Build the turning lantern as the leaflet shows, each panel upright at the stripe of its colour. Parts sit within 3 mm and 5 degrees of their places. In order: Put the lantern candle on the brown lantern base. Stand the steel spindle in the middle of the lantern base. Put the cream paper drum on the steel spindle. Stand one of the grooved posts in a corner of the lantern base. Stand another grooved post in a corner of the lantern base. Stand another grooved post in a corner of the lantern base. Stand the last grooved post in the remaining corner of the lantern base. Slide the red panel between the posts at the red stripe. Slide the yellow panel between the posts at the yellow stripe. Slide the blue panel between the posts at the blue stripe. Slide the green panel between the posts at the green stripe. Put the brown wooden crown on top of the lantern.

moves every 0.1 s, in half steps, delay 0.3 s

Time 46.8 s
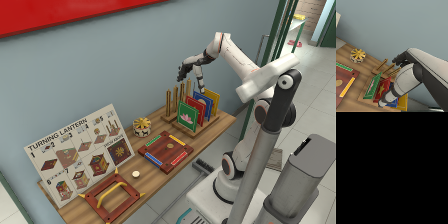C538 R533656516500600501433499575136t521485675i530648677m506649678r482650673l460647646e587611397

hold
B499496500
B495487500
B490474500
B486462500
B482453500
B480447500
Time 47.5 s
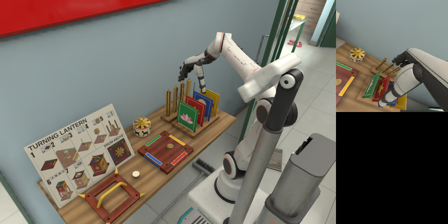C538 R538656518500600501433499574136t521485675i530648677m506649678r482650673l460647646e592611399

B479443500
B479443500
B480447500
B482454500
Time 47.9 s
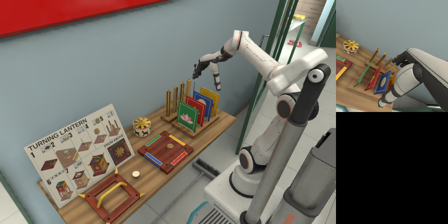C538 R564656528500600501433499575136t521485675i530648677m506649678r482650673l460647646e615611407

B486462500
B490473500
B495486500
hold
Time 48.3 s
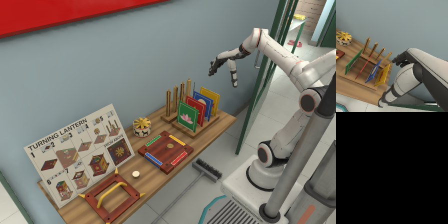C538 R583656535499600501433499575136t521484675i530648677m506649678r482650673l460647646e636611415

hold
R498500499
hold
hold
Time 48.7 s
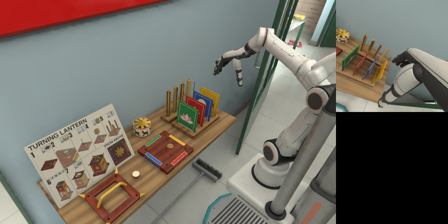C538 R585656536500600501433499575136t521484675i530648677m506649678r482650673l460647646e639611417

hold
Ri501500500r500489502l500498501
Ri502500500m502500500r500447494l502472509
Ri503500500m503500500r502412457l508428497
Rr504427428l510413459
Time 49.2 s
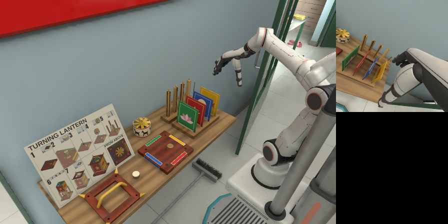C538 R586656536500600501433499575136t521484675i530648677m506649678r482649673l460647646e639611417

Rr502466437l506444434
Rr501494469l502482448
Ri501500500r501499493l500501476
Rr501500497l501500497
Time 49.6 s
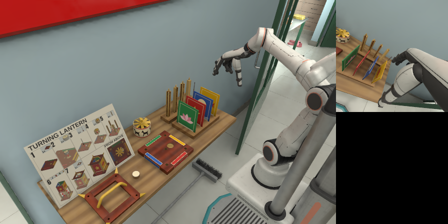C538 R586656536500600501433499575136t521484675i533648677m508649678r485557616l469559625e639611417

R494498494t500505501i500492501m500494500r500501494l501501496
R481496483t500511501i500486501m500489500
R463502468t500511501i500486500m500488500
R444516453t500513500i500489500m500488500
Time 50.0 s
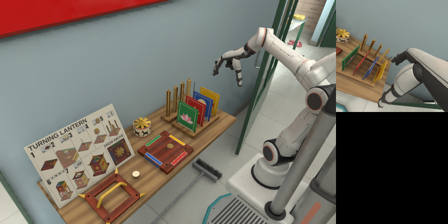C538 R586656536500600501433499575136t521484675i534648677m509649678r486556599l470554588e639611417

R433528443500498500500t500512500i500488500m500488500
R426532438t500512500i500487500m500488500
R425532436t500513500i500489500m501488500
R428534434499496502500t500512500i500488500m501488500
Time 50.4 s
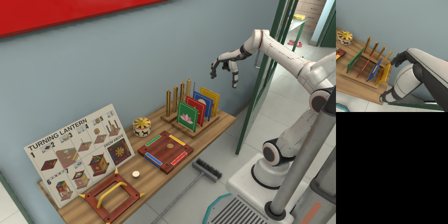C538 R574659526500600501433500574106t522502677i533628678m508631678r486557594l470555585e645612414

R428534434t500511500i500488500m500488500
R428534434499496502500t500510500i500495500m500488500
R428534434t500509500i500496500m500495500
R426536434t500502500m500495500
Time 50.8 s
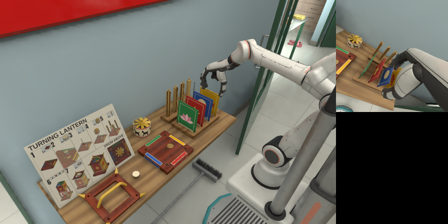C538 R560666514501600501432500573079t522516677i533614678m509618678r486557594l470555585e653614416

R428536434499496502500t500502500
R428534434t500502500i500498500
R429534435t501513498i500493499m500494498r500501496l500500497
R429534435497496503500t500502500i500498500m500499500r500501500l501500500
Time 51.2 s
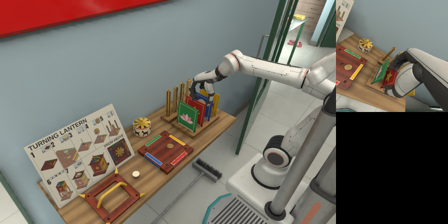C538 R541675497501600501431499572063t522524677i533608678m509608678r486557594l470555585e656613424

R430536433t500498500i500502500m500501500r500500501l500500501
R428536433t499494501r500500502
R428536434499498502500
R429534435499496502500
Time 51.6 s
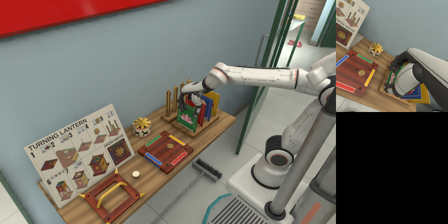C538 R527681485500600501429500571053t522530676i533604678m509605677r486557593l470556584e650610432

R432536434
R431536436497496501500
R431538436
R431538436
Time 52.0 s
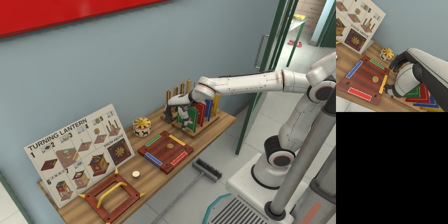C538 R511689470500600501428499569060t521526677i533607678m509607678r486557594l469556585e638609437

R431538436499498504500
R433538436
R435540437
R433542438
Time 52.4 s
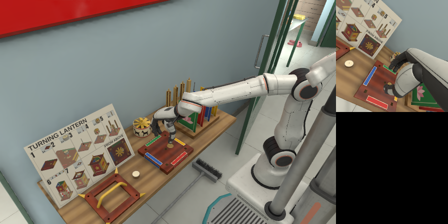C538 R493699453500600501427500568060t521526677i533607678m509607678r486557594l469556585e621609437

R434544439
R436546440
R443546444
R454544456
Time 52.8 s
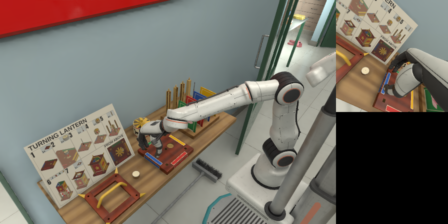C538 R480707440500600501427500568060t521526677i533607678m509607678r486557594l469556585e604614433

R469538472
R485534488
R496522499
R499508502
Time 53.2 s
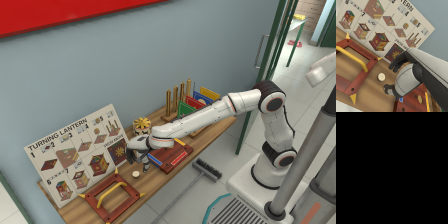C538 R468719428500600501426500568060t521526677i533607678m509607678r486557594l469556585e591620428

hold
hold
hold
hold
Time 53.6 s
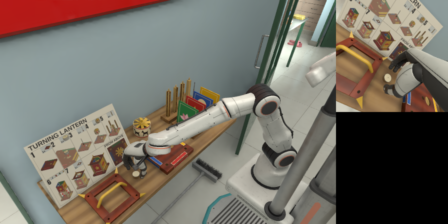C538 R467722427499600500427499568060t521526677i533607678m509607678r486557594l469556585e590620428

R504498501
R504496501
hold
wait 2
R501506504t500506500i500495500m500496500
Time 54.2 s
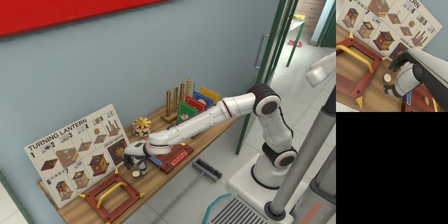C538 R467721427499600500427499568060t521526677i533607678m509607678r486557594l469556585e590620428

R499516508498500499500
R500526506t500506500i500495500m500496500
R501528503t500504500i500495500m500496500
R502524501t500504500m500496500
R502514501t500504500i500495500m500496500
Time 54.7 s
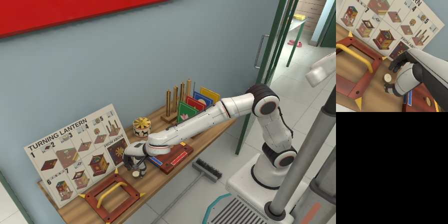C538 R467725428500600499427500568050t521531677i533602678m509603678r486557594l469556585e589621428

Rt500504500i500495500m500496500
Rt500504500i500495500m500496500
R503498499t500504500i500495500m500496500
Rt500504500i500495500m500496500
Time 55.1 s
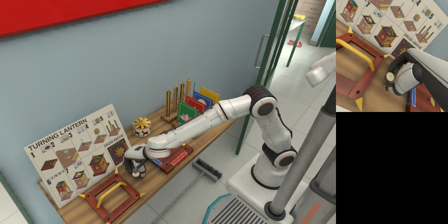C538 R467729428500600499427500568040t522536677i533596678m509598678r486557594l469556585e587622428

R502498501t500505500i500495500m500496500
Rt499500500i501500500m500496500
Ri500501500m500496501
Rm500496500
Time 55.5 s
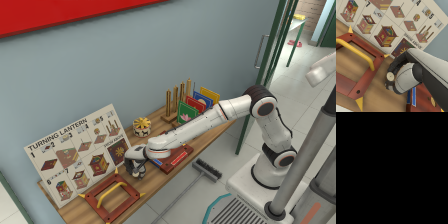C538 R467729428500600499427500568031t522540677i534591678m509593678r486557594l469556585e587622428

Rt501506499i499497500m500500499r500500499l501500499
Rt501511498i499495499m500499499r500500496l501500497
R502494501t501508498m500500499l501501496
R502490501t501507498m500498499r500500496l501501496
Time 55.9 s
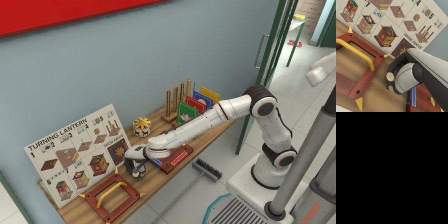C538 R467729428500600499427500568030t521539677i534592678m509590678r486557594l470556585e587622428

R502482501t501508498i499494498r500500496l501501496
R502476501m500497499r500500496
R502472501r500501496l500501497
R502474501r500501496l500501497
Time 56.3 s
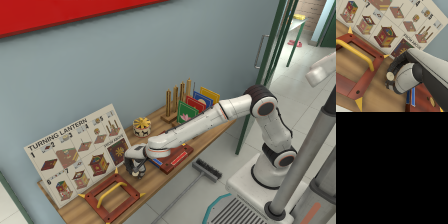C538 R467727428500600499427500568028t521541676i534592678m509590677r486557589l470557580e588621428

R502480501t501509498r500501496l500501497
R502488501
Rr499501497l500501497
R503496499
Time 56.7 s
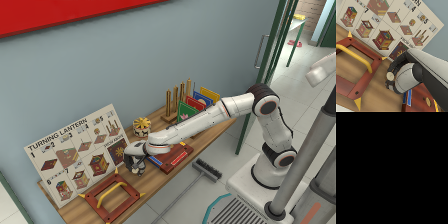C538 R467722428500600499427500568028t521541676i533591678m509590677r486558584l470558576e590620429

Rr499502498l500501498
hold
R503496503
R510488514500498500500r500502499
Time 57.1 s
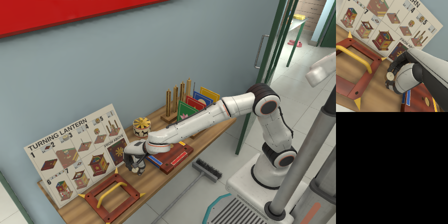C538 R467721428500600499427500568028t521541676i533591678m509590677r486559580l469559573e590620429

R520480528500496500500
R537476547500492500500
R550478564500490500500
R557480573500490500500t501510498i499493499m500497499
R560484576500492500500t501512497i499493498m500496498
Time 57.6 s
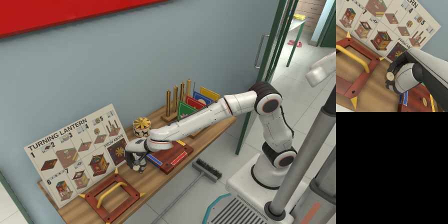C538 R470719432500600499425500566028t521541676i533591678m509590677r486561580l469559572e595617431

R563484575500490500500i499492498
R565484574501490498500
R569486569501490498500
R571490565500490500500
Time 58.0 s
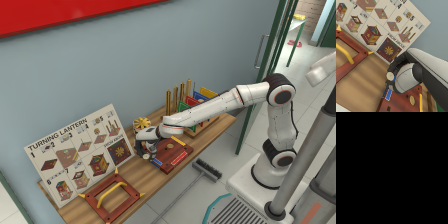C538 R482715449499600499420500560027t521542676i534591678m509590677r486561580l469559572e610612437

R571496563500494500500
R567504562
R557512554
R544518545503500499500
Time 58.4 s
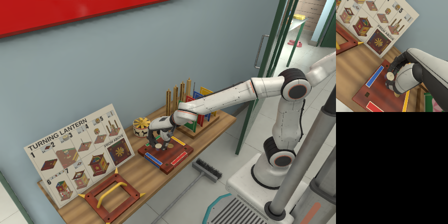C538 R497713464499600499415499553027t521542676i534591678m509590677r486561580l469559572e624609439

R527524526
R511524510501500498500
R504514501
Rt502508499i499494499m500498500
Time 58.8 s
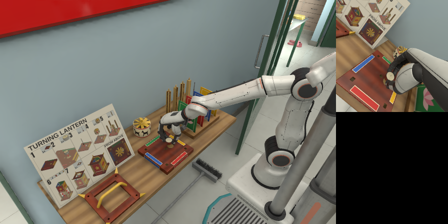C538 R508716475499600500415499553027t521542676i534591678m509590677r486561580l469559572e630609438

hold
hold
R501508503i499494498
R501518503499500502500
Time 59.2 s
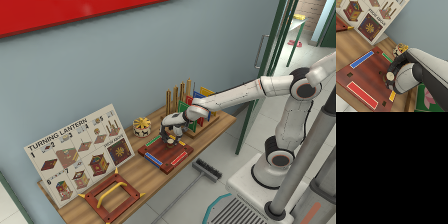C538 R509719475500600500415500553028t521541677i534591678m509590677r486561580l469559572e629609438

R503520503
R504516501
R502508501
hold
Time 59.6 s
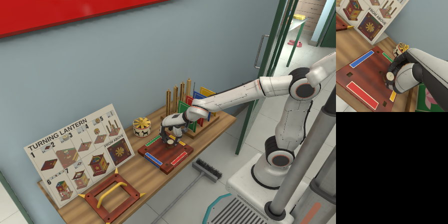C538 R508722475499600500415500553028t522541677i534591678m509590678r486561580l469559572e627609439

hold
Rt501504499i500497499m500499499
Rt500501500i500500501m500499500
Rt500499500i500501500m500501500
Rt500498500i500501500m500502500
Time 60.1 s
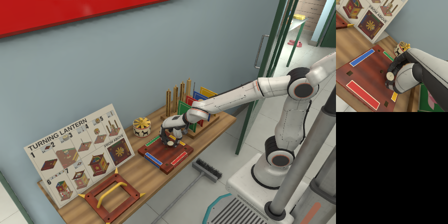C538 R508723475499600500415500553028t521541677i534591678m509590677r486561580l469559572e627609439

Rt500498500i500502499m500503500
Rt500497500i500503500m500503500
Rt500491500i499508500m500508500r500497504l501497503
Rt500489500r500496505l501496505
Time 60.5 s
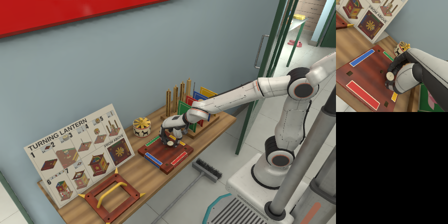C538 R508723475499600500415499553032t521540677i534593678m509592678r486561580l469559572e627609439

Rt500490499m500506500r500498509l501497508
Rr500499506l501499506
Rt500499500l501499504
Rt500503500r500500503l501500503
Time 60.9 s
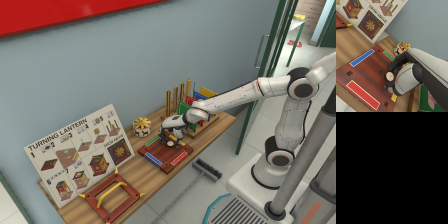C538 R508723475499600500415499553051t521529676i533600678m509601678r486558587l469555579e627609439

R502490501t500504500r500500503
R502476501t500503500i501501499r500500503l500500502
R502464501r500500503l500500502
R502466501
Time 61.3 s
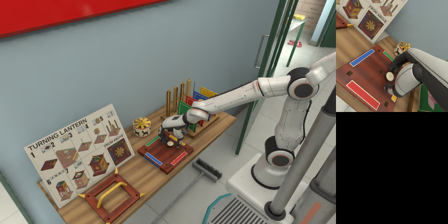C538 R508722475499600500415499553049t521531676i533601678m509601678r486557591l470555583e627609439

R502476501r500500501
R500488500
hold
hold
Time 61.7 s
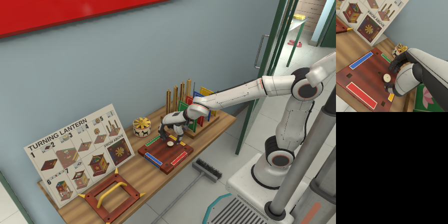C538 R509716475499600500415499553049t521531676i534602677m509601678r486557594l470555585e630609438

hold
Rt500499500i499502501m500499500
Rt500489502i498514503m499488495
Rt500473502i495525503m498466467
Rt500465501i492534500m499465446
Rt500466497i491528497m501479445
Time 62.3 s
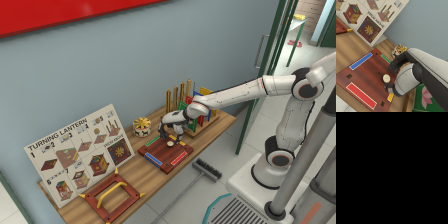C538 R508716475499600500415499553052t521529677i533606679m509598676r486557594l470555585e630609438

Rt500478496i492520495m501493467
Ri496510497
Rm500499492
hold
